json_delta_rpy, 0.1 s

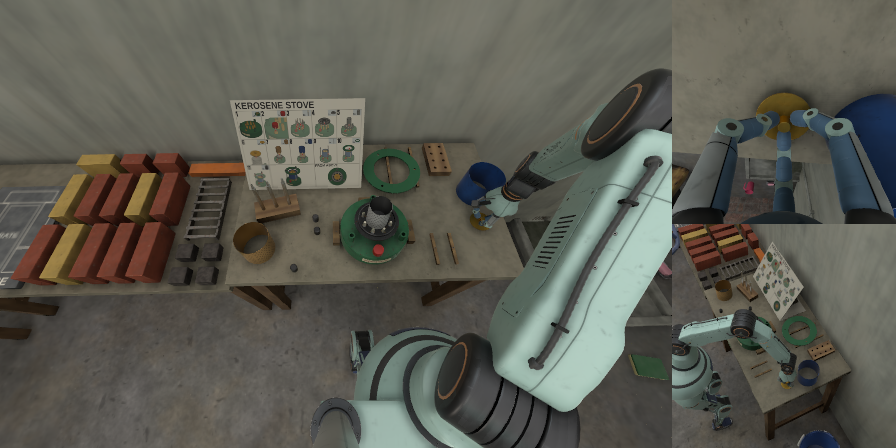R 433 -291 28, 1 0 -100, 93 -36 1, 16, tips 0 -15 147, 15 9 146, -14 8 146. Base. Head 0 62. Camera 35 210 747, 46 0 -89, 0 -100 0

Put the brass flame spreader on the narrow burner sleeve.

{"arm": {"grip": 0.06, "thumb": {"thumb_x": 0.0, "thumb_y": 1.8, "thumb_z": 0.0}, "index": {"index_x": -1.2, "index_y": -0.6, "index_z": 0.0}, "middle": {"middle_x": 1.9, "middle_y": -1.0, "middle_z": 0.2}}}
